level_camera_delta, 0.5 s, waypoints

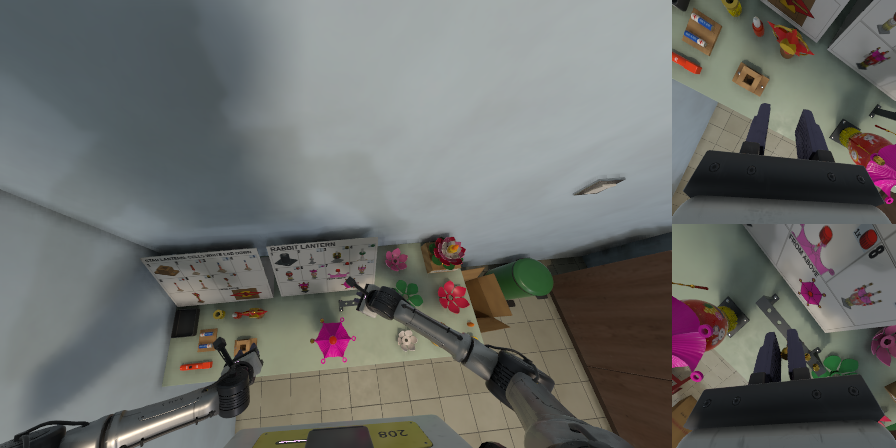R 91 859 81, -34 93 16, 42 0 91, 12. L -279 818 -89, -18 91 37, 90 0 45, 34. Base. Camera 1057, 0 91 40, 100 0 0

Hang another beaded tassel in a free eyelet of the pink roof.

R485413435500501500497 L500500500 B500500500
